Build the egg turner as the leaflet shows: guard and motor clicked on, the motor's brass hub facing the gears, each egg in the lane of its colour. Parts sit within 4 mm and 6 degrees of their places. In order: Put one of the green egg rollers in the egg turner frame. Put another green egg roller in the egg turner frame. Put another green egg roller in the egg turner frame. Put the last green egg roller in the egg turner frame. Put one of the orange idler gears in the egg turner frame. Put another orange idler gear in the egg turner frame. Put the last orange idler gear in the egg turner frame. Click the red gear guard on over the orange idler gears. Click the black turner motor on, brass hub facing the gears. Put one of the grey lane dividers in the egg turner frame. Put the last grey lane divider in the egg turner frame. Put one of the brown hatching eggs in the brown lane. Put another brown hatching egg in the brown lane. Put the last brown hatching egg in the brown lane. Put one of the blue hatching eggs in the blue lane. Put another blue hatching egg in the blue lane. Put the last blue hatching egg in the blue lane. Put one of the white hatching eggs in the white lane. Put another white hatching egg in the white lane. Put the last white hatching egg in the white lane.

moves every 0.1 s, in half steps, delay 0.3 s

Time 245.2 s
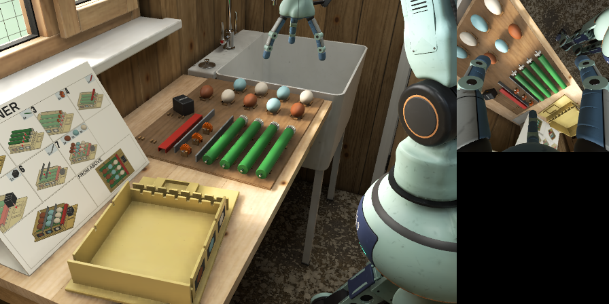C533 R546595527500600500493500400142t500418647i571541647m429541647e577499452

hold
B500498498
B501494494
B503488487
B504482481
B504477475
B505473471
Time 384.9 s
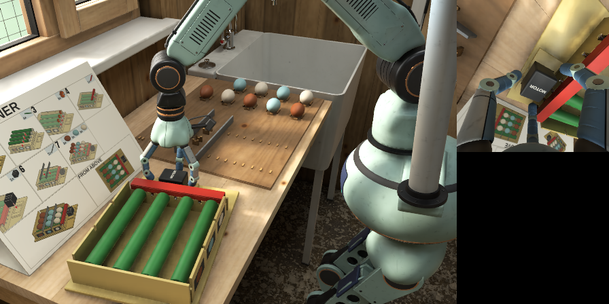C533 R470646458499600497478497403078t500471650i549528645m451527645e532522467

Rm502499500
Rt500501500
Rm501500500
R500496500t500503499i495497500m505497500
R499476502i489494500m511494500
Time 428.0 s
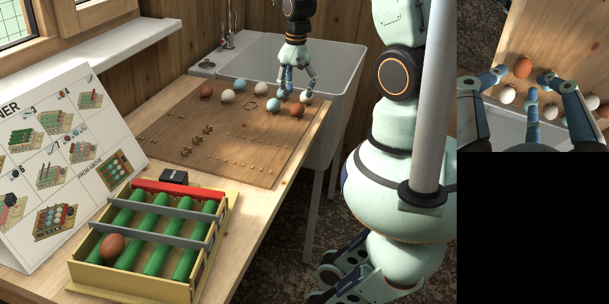C533 R551638552500600499409500541040t500446646i513508647m487508646e572505507

hold
hold
R501516498
R501532498
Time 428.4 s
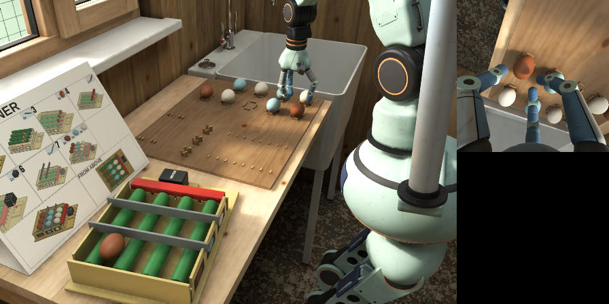C533 R552640553500600500409500541040t500446646i513508647m487508646e571506508

R500534500
R500526500
R501522498
R500520500
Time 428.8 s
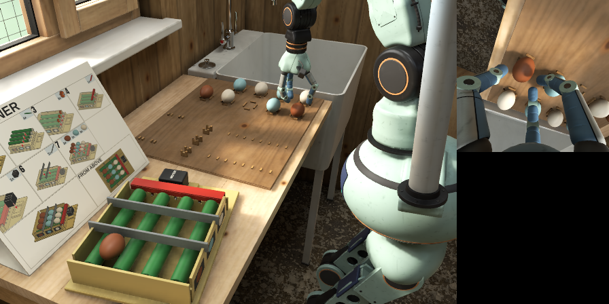C533 R552644553500600500409500541040t500446646i513508647m487508646e570507510

R500514500
hold
hold
hold
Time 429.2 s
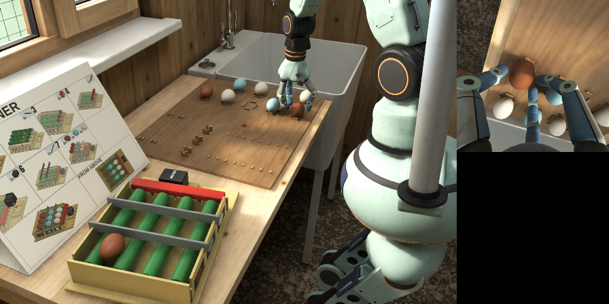C533 R552649553500600500409500541040t500446646i513508647m487508646e568510514

Rt500509500i498498500m503499500
hold
Rt500508500i498498500m503498500
Rt500507500i497498500m502498500
Rt500508499i496498499m502498500
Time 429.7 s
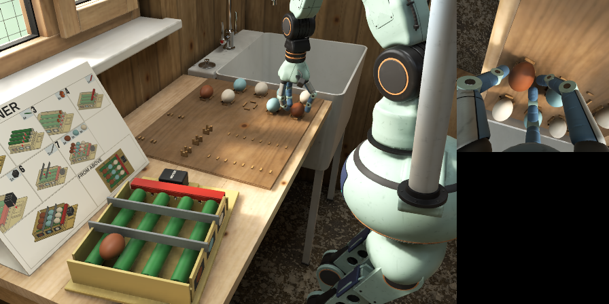C533 R552650553500600500409500541036t500451646i512507647m488507647e568510514

hold
Ri495498498m502497500
Ri495497498
Ri496496498m503495499
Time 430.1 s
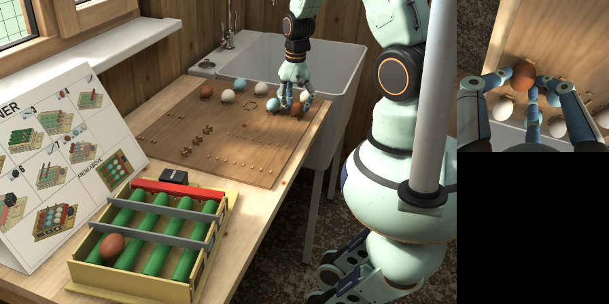C533 R552649553500600500409500541031t500454647i510506647m489507647e568510514

Ri496495498m504495498
Rt500507500i496494497
hold
hold
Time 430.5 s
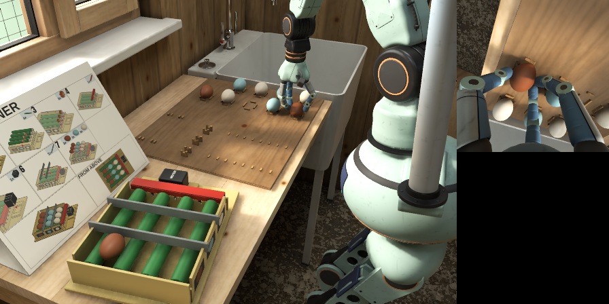C533 R552649553500600500409500541030t500454646i509506647m490506648e568510514

hold
R500500500
R500492500
R500482500
R500470500
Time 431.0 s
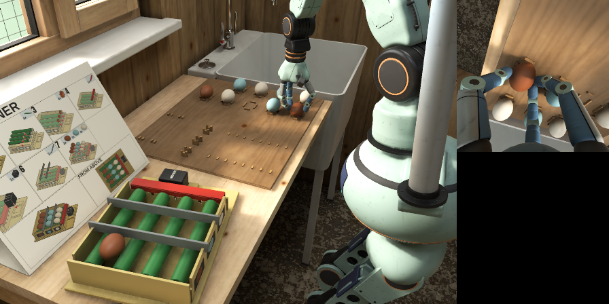C533 R552649553500600500409500541029t500453647i509505647m490505648e568510514

R500468500
R500478500
hold
hold
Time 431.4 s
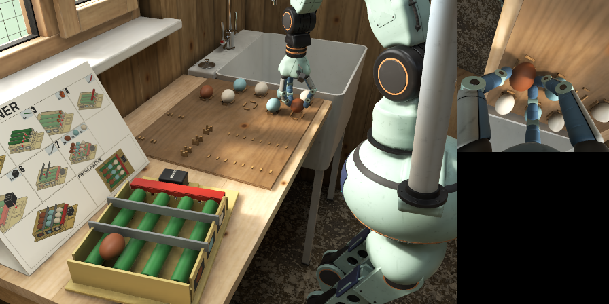C533 R552645553500600500409500541029t500454647i509505647m490505648e569508512

hold
R486486478
R472474454499498502500
R459476430
R452486415499498502500
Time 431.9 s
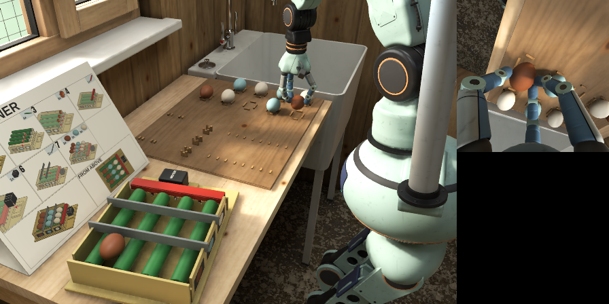C533 R552643553500600500409500541029t500454647i509505647m490505648e571507510

R445490409499496502500
R447490411499496502500
R445490409499496502500
R446490407
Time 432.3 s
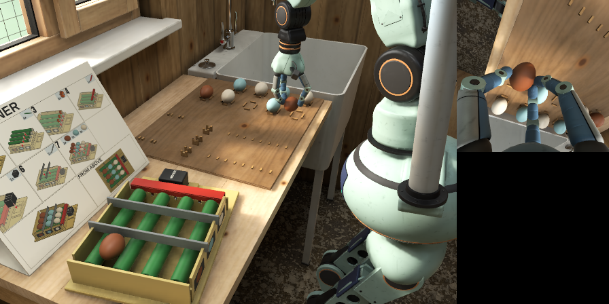C533 R543638539499600500408499540029t500454647i509505647m490505648e570503500

R446490407499498504500
R444490406499496504500
R445488409499496502500
R444488408499496502500
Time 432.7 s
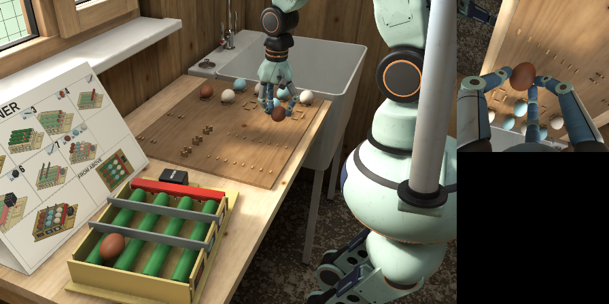C533 R532636520498600501407498537029t500454647i509505647m490505648e569500490

R444490408499496504500
R445492410
R445490409499498504500
R444490408499496504500
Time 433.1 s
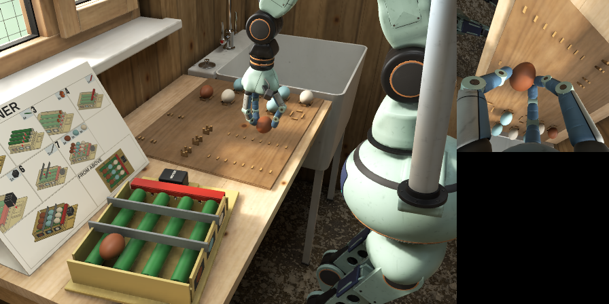C533 R520634500497600502406496535029t500454647i509505647m490505648e567499482

R445490409499496502500
R444490408499496502500
R444490408
R444490408499496504500
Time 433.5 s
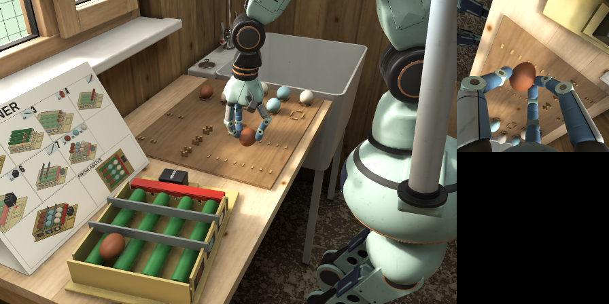C533 R508632480495600502406494533029t500454647i509505647m490505648e564500476

R445492409
R447492409499496502500
R445490409499496502500
R444488408499496504500
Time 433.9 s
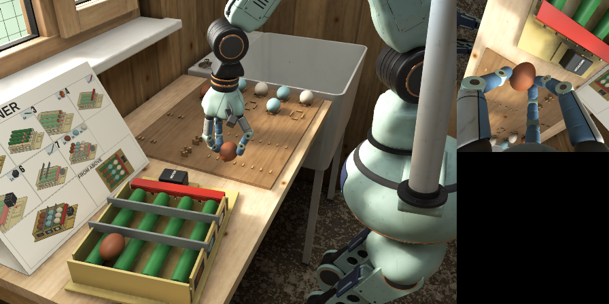C533 R494629458493600502405493530029t500454647i509505647m490505648e556503467

R445490409
R447490409499498502500
R445490409499496502500
R445490410499496504500
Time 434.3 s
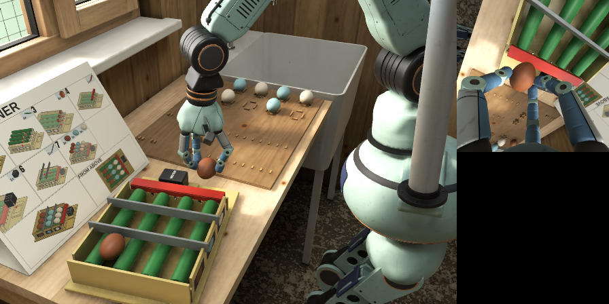C533 R484627440492600502404491528029t500454647i509505647m490505648e551507460

R445490410499496504500
R445490409
R445490409501496503500
R449494412
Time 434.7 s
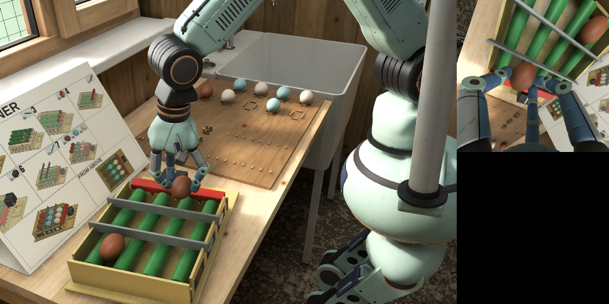C533 R472625420490600502404490526029t500454647i509505647m490505648e543514451

R456514427499498504500
R467534444499498504500
R483546471
R493546489
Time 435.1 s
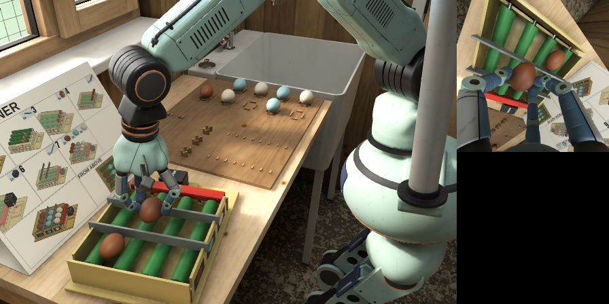C533 R461623401489599503403489524029t500454647i509505647m490505648e536525439

R497530501
R499512502
hold
R502500501
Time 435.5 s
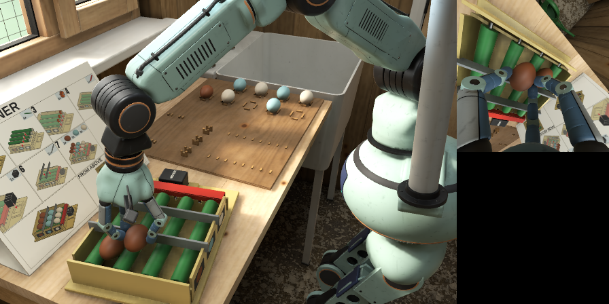C533 R456632393488599503403488523029t500454647i509505647m490505648e531534433

hold
hold
R502516501
R502532501
R500534500
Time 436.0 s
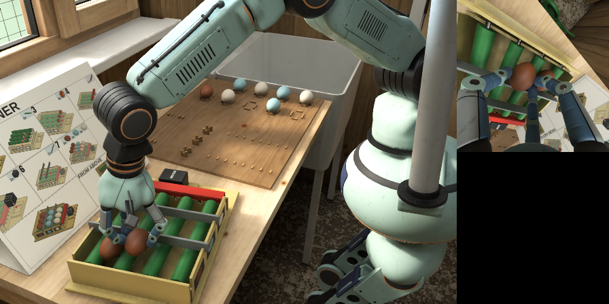C533 R456634393488599502403487523029t500454647i509505647m490505648e531534433

R500526500
R500514500
hold
hold
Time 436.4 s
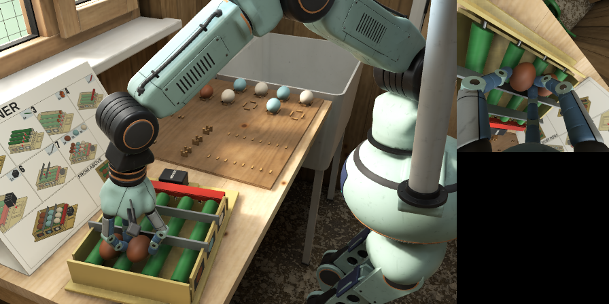C533 R456639393488599502403487523029t500454647i509505647m490505648e529537433

Rt500490500i503501500m497502500
hold
Rt500490500i503502500
Rt500495499i503502500
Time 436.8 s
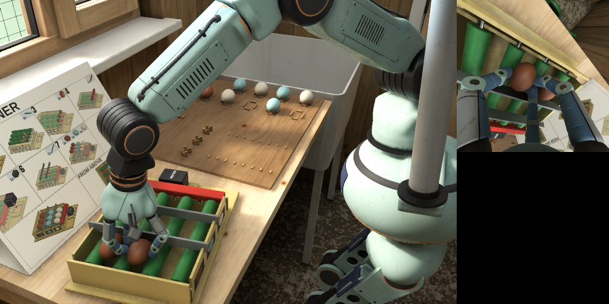C533 R456641393488599502403487523029t500454647i509505647m490505648e529537433

Rt500499500i501501500
Rt500502500m500500499
Rt500503500
Ri500501500
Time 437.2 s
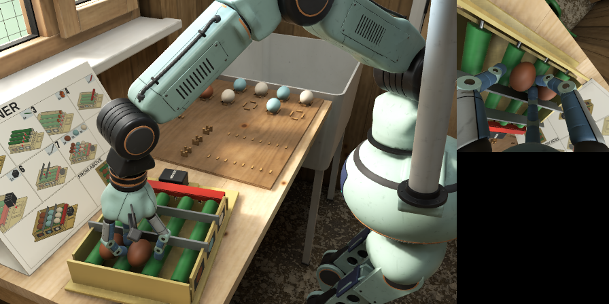C533 R456641393488599502403487523041t500443647i512507647m487507648e529537433

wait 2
R500474500t500501500
R499450508
R505446540501500498500
R510458574501502498500
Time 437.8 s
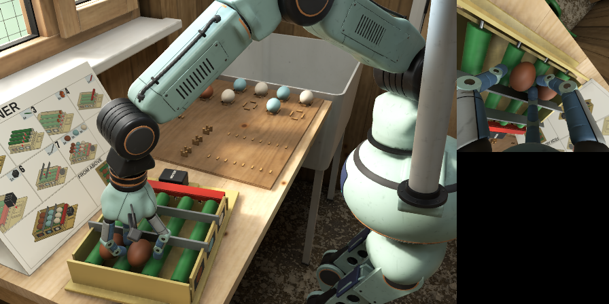C533 R456640393488599503403488523040t500445647i513508647m487507647e529537433

R511476595499504497500
R512492604
R512498608501502498500
R513500607501504498500
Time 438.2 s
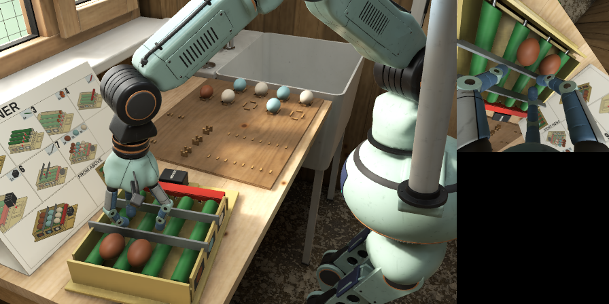C533 R457630404488599502404488524040t500446647i513508647m487507647e532529439

R512500604
R513500607501504496500
R511500606
R511500606499502497500
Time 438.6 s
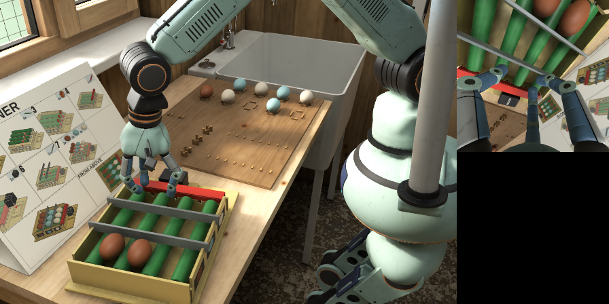C533 R460629427489599502404489526040t500446647i513508647m487507647e535521451

R512498608499504497500
R513500607501504498500
R513500607501504498500
R512500604
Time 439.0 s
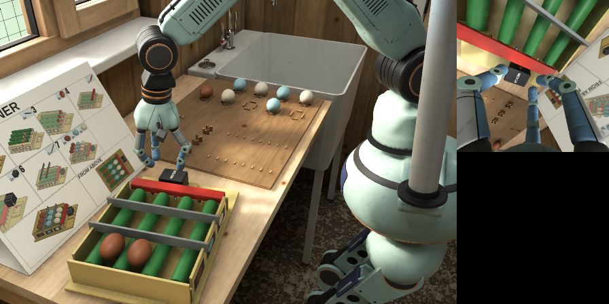C533 R463629450491600501404491528040t500446647i513508647m487507647e538517462

R511500608501504496500
R512500608
R513500607501504498500
R512498604
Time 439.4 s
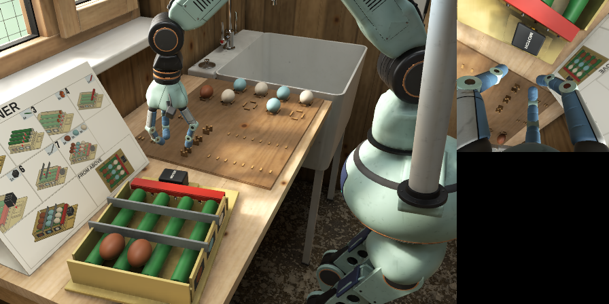C533 R466629476493600501405493531040t500446647i513508647m487507647e540514474

R511500606501504498500
R511500606
R512500608501504498500
R513500607
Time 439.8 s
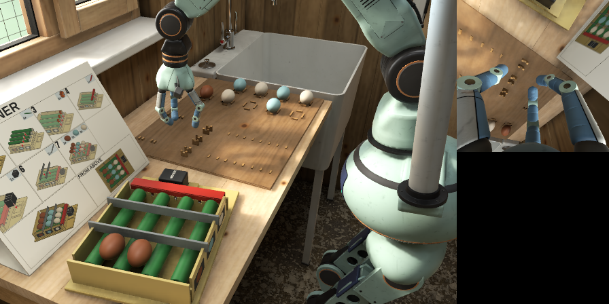C533 R469629499494600501406494533040t500446647i513508647m487507647e541515484

R511500606501502498500
R511500606499504496500
R511500606
R513500607501504498500
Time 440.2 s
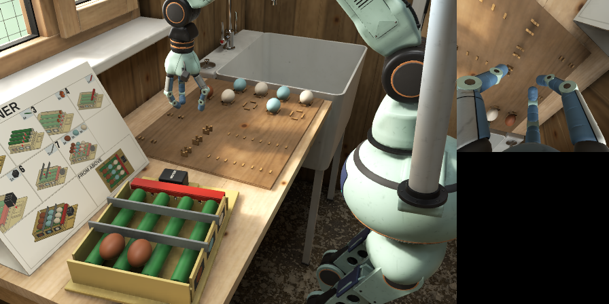C533 R471629520495600501406495535040t500446647i513508647m487507647e541517491

R513500607
R512500604501502498500
R511500606501504498500
R511502608501504498500
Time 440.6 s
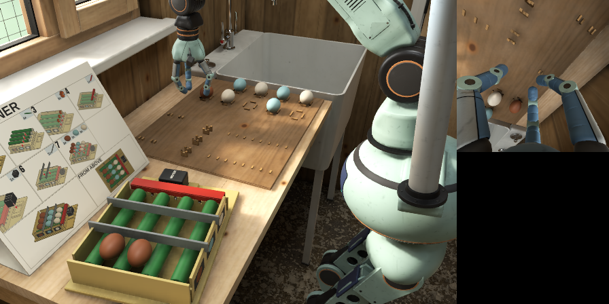C533 R474629543498600500407498537040t500446647i513508647m487507647e540522502

R512502608
R512506604501502498500
R512522593501504498500
R509540577
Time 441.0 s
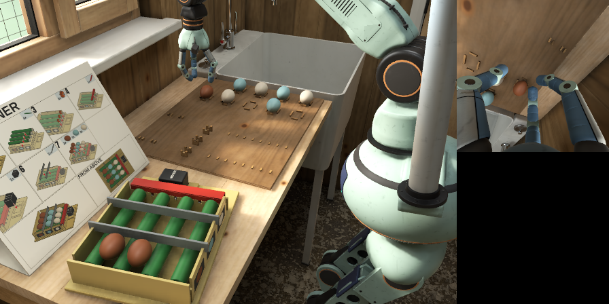C533 R477629569499600500408499539040t500446647i513508647m487507647e539534517

R504548548
R501546522
R500528506
R500512500
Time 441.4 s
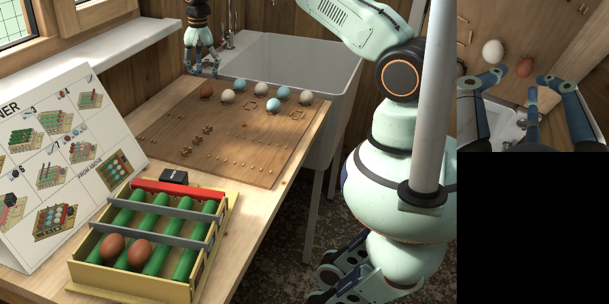C533 R479635585500600499409501541040t500446647i513508647m487507647e538545526

R500502500
hold
hold
hold
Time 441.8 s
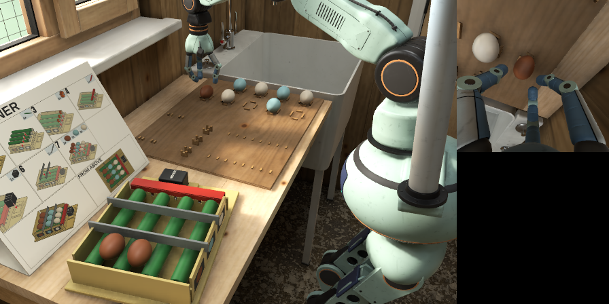C533 R479640587500600500409500541040t500446647i513508647m487507647e537550528

R500516500
R500532500500502500500
R500534500
R500528500
R500524500
